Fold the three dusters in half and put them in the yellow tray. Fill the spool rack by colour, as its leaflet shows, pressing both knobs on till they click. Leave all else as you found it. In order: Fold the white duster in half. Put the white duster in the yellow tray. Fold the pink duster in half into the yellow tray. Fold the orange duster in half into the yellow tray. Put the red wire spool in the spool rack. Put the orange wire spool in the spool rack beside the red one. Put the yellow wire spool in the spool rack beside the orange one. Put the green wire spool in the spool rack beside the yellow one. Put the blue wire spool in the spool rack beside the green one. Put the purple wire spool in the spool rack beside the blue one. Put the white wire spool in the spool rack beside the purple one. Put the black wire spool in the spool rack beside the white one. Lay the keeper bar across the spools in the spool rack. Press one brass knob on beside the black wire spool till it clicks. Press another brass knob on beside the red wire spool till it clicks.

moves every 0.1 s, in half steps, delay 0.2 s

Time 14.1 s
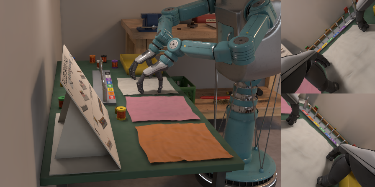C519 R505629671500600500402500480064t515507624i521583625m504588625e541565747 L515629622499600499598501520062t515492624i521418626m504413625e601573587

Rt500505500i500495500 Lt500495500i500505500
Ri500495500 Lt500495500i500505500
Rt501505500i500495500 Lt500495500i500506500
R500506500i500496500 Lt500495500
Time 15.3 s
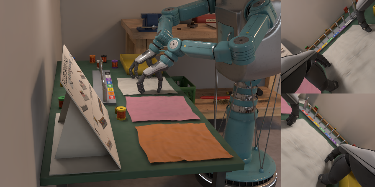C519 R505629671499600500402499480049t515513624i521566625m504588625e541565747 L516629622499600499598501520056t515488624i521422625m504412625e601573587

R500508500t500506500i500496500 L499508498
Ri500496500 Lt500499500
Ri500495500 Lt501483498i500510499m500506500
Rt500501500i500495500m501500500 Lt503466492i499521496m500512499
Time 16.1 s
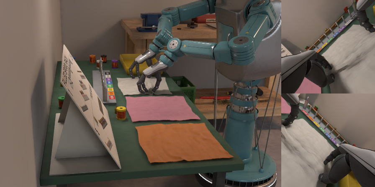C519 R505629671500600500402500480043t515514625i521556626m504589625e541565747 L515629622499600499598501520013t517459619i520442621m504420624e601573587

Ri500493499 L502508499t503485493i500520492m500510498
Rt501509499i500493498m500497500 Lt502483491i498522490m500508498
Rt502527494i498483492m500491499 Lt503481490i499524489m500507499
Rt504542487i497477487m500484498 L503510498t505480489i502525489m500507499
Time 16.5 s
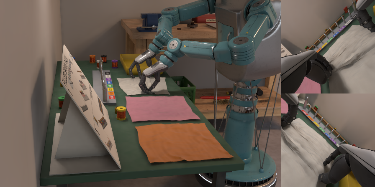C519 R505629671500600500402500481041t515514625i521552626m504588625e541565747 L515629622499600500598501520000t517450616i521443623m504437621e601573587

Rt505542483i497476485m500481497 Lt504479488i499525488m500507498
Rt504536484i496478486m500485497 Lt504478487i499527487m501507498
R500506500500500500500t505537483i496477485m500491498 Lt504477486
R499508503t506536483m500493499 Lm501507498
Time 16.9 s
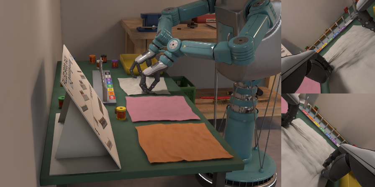C519 R505629671500600500402500480015t515529623i521543623m504575624e541565747 L515629622499600500598501520000t516450618i521444624m504441621e601573587

Rt508531485m500494499 Lt505478487i498527486m500507498
Rt508519490i498485489m500494499
R500504500t508519491 L504508500t505477486i498527486m500507497
Rt508519490i498486490m500496499 Lt506476485i498528485m501508497
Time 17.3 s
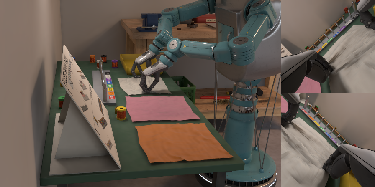C519 R505630671500600500402500480000t511550616i519536619m504565622e541565748 L515629622499600500598501520000t515448617i521446624m504443622e601573587

R500506500m500497500
R500506500 L504510500
Lt506476485i497528485m500508497
R500508500
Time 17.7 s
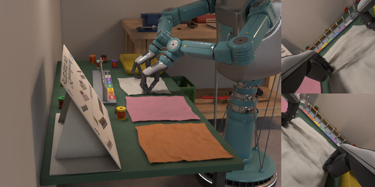C519 R505630671499600500402499480000t510552616i519535619m504561621e541566748 L515629622499600500598501520000t514448618i521447625m504443622e601573587

hold
Lt506475484m501508497
L503508498i496527485
Lm501509497
L503510498t507475484i496527485
Lt507474483
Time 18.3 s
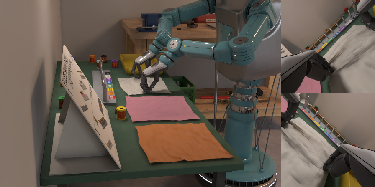C519 R505630671499600500402499480000t510552616i519535619m504561621e541566747 L515629622499600499598501520000t514448619i522449625m504443622e601573587

Li496527485m500509496
R502506499 L503508501
hold
L503510498
R500508500
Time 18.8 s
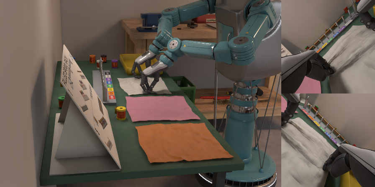C519 R505630671499600500402499480000t510552616i519535619m504561621e541566747 L515629622499600500598501520000t513447619i521454624m503444622e601573587

L503510498501500497500
hold
L502508496
hold
Li498518488
hold
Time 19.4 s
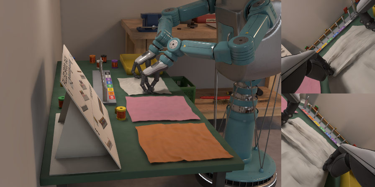C519 R505630671499600500402499480000t510552616i519535619m504561621e541566747 L515629623499600500598501520000t513447618i521458622m503443622e600573587

hold
Li498515490
hold
hold
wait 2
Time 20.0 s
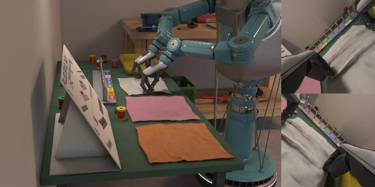C519 R505630671499600500402499480000t510552616i519535619m504561621e541566747 L515629622500600500598501520000t512447618i520461620m503443622e601573587

Lt508476484m502511496
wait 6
Li499513492
hold
hold
hold
R502500499 L501504502
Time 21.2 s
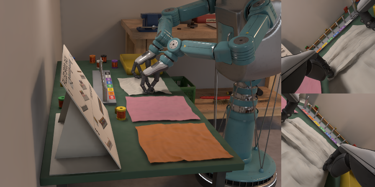C519 R505630671499600500402499480000t510552616i519535619m504561621e541566747 L515629622499600500598501520000t512444617i520462619m503441624e601573587

R502494499 L501498502
R500484500m500497499 L502488499
R500474500 L499476498t508481487
R501468502 L499470498t507482488
R501468502 L500468500
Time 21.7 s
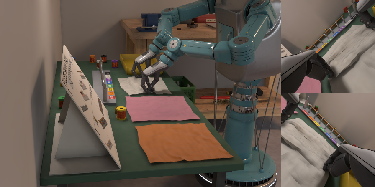C519 R505629671500600500402500480000t510554615i519535619m504561622e541565748 L516628622500600500598500520000t513441615i520462619m503443624e601573586

R500472500t505486509i502512505m500501503 L500474500m502511494
R499484498i502515506 L500486500
Rt505489508i501514506m500500503
Rt505494504m500497501
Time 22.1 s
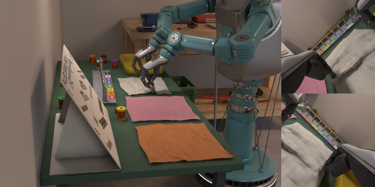C519 R506622671500600500402500480000t510552617i520537620m504562623e540562749 L516622622500600500598500520000t513440615i520462619m503443624e601570585

R500500500t505486503i501517503m500498500 Lt506484490i499512492m502510495
Rt504479503i502519503m500504500 Lt504499500i501499498m501503498
Rt504474503i502523503m500511500 Lt501523509i503477504m501492501
Rt502481501i501518501m500511500 Lt500535511i503469504m500486501
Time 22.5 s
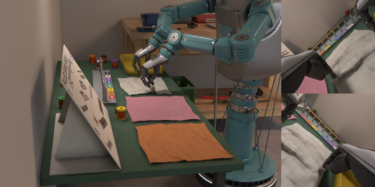C519 R505621671500600500402500480000t510548621i520545623m504561625e540562749 L516621622500600500598500520000t513440615i520462620m503443624e600570585

Li503474504m501486501
Rt501496500i499505499 Lt501531507i502478502m501491501
Ri499502500 Li500490500
Lt501506500i499494501
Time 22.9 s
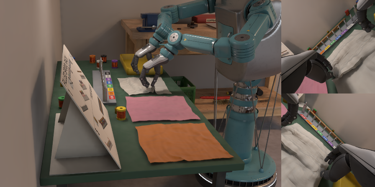C519 R505621671500600500402500480033t514523624i522570626m504571625e540562749 L516621622500600500598500520017t513466625i523437623m503431625e600570585

Lt501502499
Li499500501
Li499501501
Li499501501
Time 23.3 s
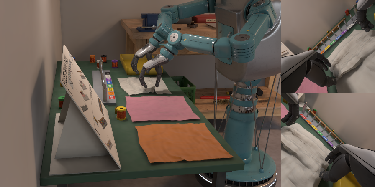C519 R505621671500600500402500480036t515521624i521572626m504572625e540562749 L516621622500600500598500520036t514479626i523427624m504428626e600570585

Lt501500499i499501501
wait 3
R500498500 L500498500
R503494501 L503492501
R507490500 L507488503500502500500
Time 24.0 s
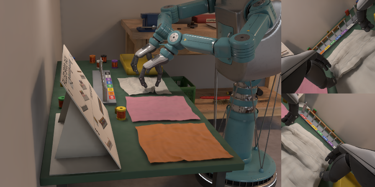C519 R505621671500600500402500480036t515521624i521572626m504572625e540562749 L516621622500600500598500520036t515479624i522428625m504428626e600570585

R518490498500496500500 L514492508500504500500
R528494497500490500500 L522496512500508500500
R536498497500488500500 L527500516500512500500
R538502497500488500500 L529502517500512500500
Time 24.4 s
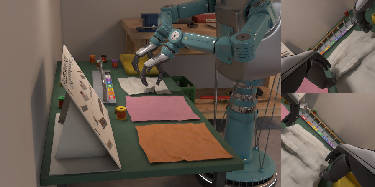C519 R507620671500600500402500479036t515521624i521572626m504572625e539561749 L517620623500600500598500518036t515479624i522428625m504428626e601569585

R537504496500488500500 L531506516500512500500
R537510496500488500500 L528510515500512500500
R533520496502492499500 L526518512500508500500
R525526499502496499500 L522526510502506499500
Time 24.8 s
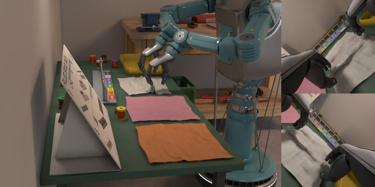C519 R515620670499600500404499471036t515521624i521572626m504572625e539562751 L523620626500600500599500510036t515479624i522428625m504428626e605569583

R516528499e503508498 L516528507
R508526502 L507524503500500500500
R504520502 L504520502
R503514501 L503514501
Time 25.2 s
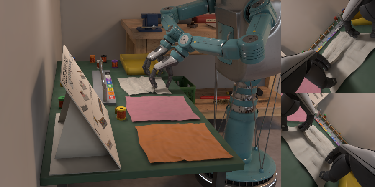C519 R520624670500600500406500467036t515521624i521572626m504572625e540564751 L528624628500600500600500505036t515479624i522428625m504428626e608571582

L502508499
hold
R500500500 L500500500
hold
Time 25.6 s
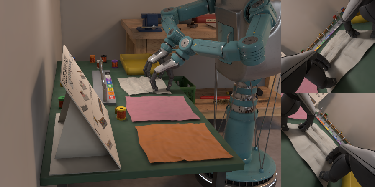C519 R521628670500600500406500467036t515521624i521572626m504572625e540566751 L528628628500600500600500506036t515479624i522428625m504428626e609572582

hold
L500500500
R500502500 L500502500
R500504500 L500504500
R500506500 L500504500
L500504500
R500504500 L500504500
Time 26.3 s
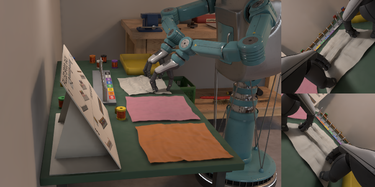C519 R521628670500600500406500467036t515521624i521572626m504572625e540566751 L528628628500600500600500506036t515479624i522428625m504428626e609572582

R503504501 L503504501
R506504501 L506504501
R508506502 L511504503
R511506503 L515504502
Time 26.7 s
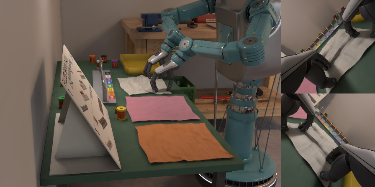C519 R521629670500600500406500467035t515522624i521572626m504572625e541566751 L529629628500600500600500506036t515479624i522428625m504427626e609572582

R514504503 L521504503m500502499
R515504502i500498499 L523504502t501500500
R515506502t501497501i500497499 L523504502t501501500
R518506503t501496501 L521504503
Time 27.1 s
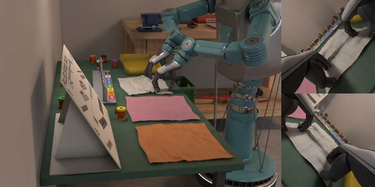C519 R523629670499600500406499467034t515524624i521574626m504572625e541567751 L531629629499600500600501506035t515477624i522428625m504427625e610572582

R518504503i500499500m500499500 L522504505
R518504503t501494501 L524504504t500504501m500500501
R517504504t500493501i500501500 L523504502t500505501i499500501
R515506502 L521504503
